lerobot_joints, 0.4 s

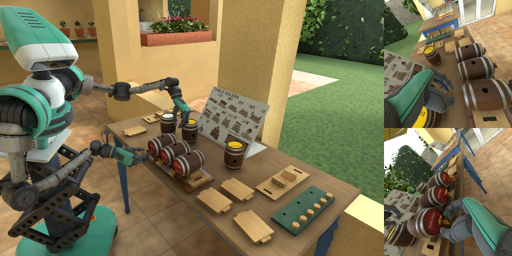R joints 2 20 -48 123 -52 -59 156, 457 -9 70, 76 62 -21, 57 -78 -23, 28, tips 15 25 125, 24 68 125, 6 68 125, -10 40 64, -21 39 59. L joints 74 29 -46 73 75 -79 -2, 623 110 162, -23 -15 -96, -79 61 9, 16, tips 15 -31 124, 24 -62 125, 6 -62 125, -10 -40 66, -21 -39 60. Torso joints 205. Base. Camera 611 -1045 712, 7 89 -44, 100 -6 2
{"right_j1.pos": 2.3, "right_j2.pos": 20.4, "right_j3.pos": -47.7, "right_j4.pos": 123.1, "right_j5.pos": -51.6, "right_j6.pos": -58.9, "right_j7.pos": 155.8, "right_grip.pos": 30, "right_thumb_x.pos": 15.1, "right_thumb_y.pos": 24.9, "right_thumb_z.pos": 124.5, "right_index_x.pos": 24.3, "right_index_y.pos": 68.3, "right_index_z.pos": 125.4, "right_middle_x.pos": 6.4, "right_middle_y.pos": 68.2, "right_middle_z.pos": 124.8, "right_ring_x.pos": -9.8, "right_ring_y.pos": 40.4, "right_ring_z.pos": 63.6, "right_little_x.pos": -21.3, "right_little_y.pos": 39.1, "right_little_z.pos": 58.7, "left_j1.pos": 73.7, "left_j2.pos": 29.4, "left_j3.pos": -46.2, "left_j4.pos": 73.0, "left_j5.pos": 74.7, "left_j6.pos": -78.9, "left_j7.pos": -1.9, "left_grip.pos": 16, "left_thumb_x.pos": 14.7, "left_thumb_y.pos": -31.5, "left_thumb_z.pos": 124.1, "left_index_x.pos": 23.9, "left_index_y.pos": -62.1, "left_index_z.pos": 125.5, "left_middle_x.pos": 6.3, "left_middle_y.pos": -62.4, "left_middle_z.pos": 125.1, "left_ring_x.pos": -9.7, "left_ring_y.pos": -39.8, "left_ring_z.pos": 66.0, "left_little_x.pos": -21.3, "left_little_y.pos": -38.6, "left_little_z.pos": 59.6, "t1.pos": 205.0, "forward.pos": 0.0, "left.pos": 0.0, "turn_left.pos": 0.0}

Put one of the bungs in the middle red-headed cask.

{"right_j1.pos": -1.2, "right_j2.pos": 23.9, "right_j3.pos": -48.0, "right_j4.pos": 128.0, "right_j5.pos": -53.1, "right_j6.pos": -60.0, "right_j7.pos": 156.7, "right_grip.pos": 30, "right_thumb_x.pos": 15.3, "right_thumb_y.pos": 24.6, "right_thumb_z.pos": 124.5, "right_index_x.pos": 23.3, "right_index_y.pos": 68.3, "right_index_z.pos": 125.4, "right_middle_x.pos": 6.4, "right_middle_y.pos": 68.3, "right_middle_z.pos": 124.8, "right_ring_x.pos": -9.8, "right_ring_y.pos": 40.4, "right_ring_z.pos": 65.6, "right_little_x.pos": -21.4, "right_little_y.pos": 39.5, "right_little_z.pos": 59.1, "left_j1.pos": 73.7, "left_j2.pos": 29.4, "left_j3.pos": -46.2, "left_j4.pos": 72.9, "left_j5.pos": 74.7, "left_j6.pos": -78.8, "left_j7.pos": -2.0, "left_grip.pos": 16, "left_thumb_x.pos": 14.8, "left_thumb_y.pos": -31.2, "left_thumb_z.pos": 124.2, "left_index_x.pos": 23.3, "left_index_y.pos": -61.9, "left_index_z.pos": 125.1, "left_middle_x.pos": 6.2, "left_middle_y.pos": -62.7, "left_middle_z.pos": 125.5, "left_ring_x.pos": -9.8, "left_ring_y.pos": -40.0, "left_ring_z.pos": 66.0, "left_little_x.pos": -21.1, "left_little_y.pos": -38.8, "left_little_z.pos": 59.6, "t1.pos": 204.9, "forward.pos": 0.0, "left.pos": 0.0, "turn_left.pos": 0.0}
